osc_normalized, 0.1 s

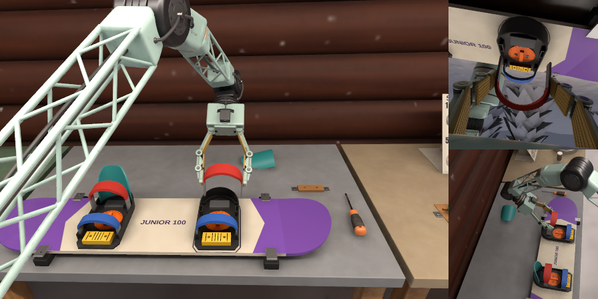R 680 -317 155, -79 3 -61, -2 -100 -3, 116. Camera -93 -367 717, 86 5 -51, 4 -100 -3

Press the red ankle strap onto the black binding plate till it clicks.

[-0.009, 0.013, -0.064, 0.003, 0.024, 0.000, -0.19]
